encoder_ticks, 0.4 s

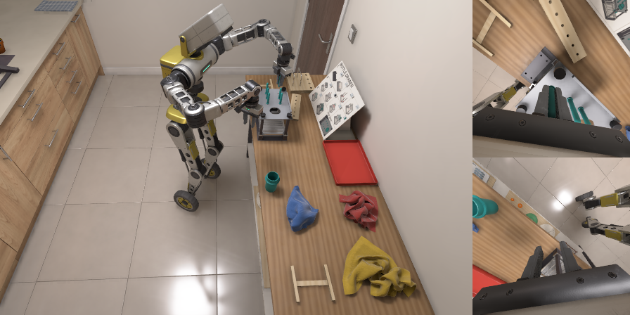R joints 102 39 -92 103 -79 94 162, 430 -142 227, 0 0 -100, -99 13 0, 33. L joints 106 52 -97 101 101 -94 -74, 446 244 229, 0 1 -100, 84 -54 0, 11. Torso joints 469. Base. Camera 825 -1172 1238, -27 60 -76, 90 44 3
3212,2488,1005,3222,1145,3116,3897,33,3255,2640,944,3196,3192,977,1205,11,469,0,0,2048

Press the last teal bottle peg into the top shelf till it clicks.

3212,2489,1006,3223,1146,3116,3896,33,3230,2593,941,3179,3180,1005,1233,0,468,0,0,2048
